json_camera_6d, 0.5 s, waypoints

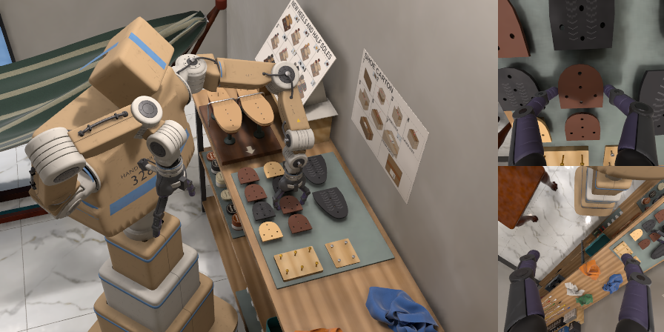R -180 109 1455, -2 70 71, 51 -61 61, 126, tips 0 -74 146, 0 74 147. L 144 133 2090, -1 70 71, 96 -20 22, 71, tips 0 44 147, 0 -44 147. Base. Camera 1619, 1 -70 -72
{"right": {"position": [-0.180, 0.109, 1.455], "rotation": [-0.862, -0.372, 0.345, 0.507, -0.610, 0.609], "gripper": 0.126, "thumb": [0.000, -0.074, 0.146], "index": [0.000, 0.074, 0.147]}, "left": {"position": [0.144, 0.133, 2.090], "rotation": [-0.296, -0.685, 0.666, 0.955, -0.202, 0.217], "gripper": 0.071, "thumb": [0.000, 0.044, 0.147], "index": [0.000, -0.044, 0.147]}, "base": [0.000, 0.000, 0.000]}

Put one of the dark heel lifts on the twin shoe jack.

{"right": {"position": [-0.180, 0.109, 1.455], "rotation": [-0.862, -0.372, 0.345, 0.507, -0.611, 0.608], "gripper": 0.126, "thumb": [0.000, -0.074, 0.146], "index": [0.000, 0.074, 0.147]}, "left": {"position": [0.144, 0.133, 2.090], "rotation": [-0.296, -0.685, 0.666, 0.955, -0.202, 0.216], "gripper": 0.053, "thumb": [0.000, 0.040, 0.146], "index": [0.000, -0.035, 0.146]}, "base": [0.000, 0.000, 0.000]}
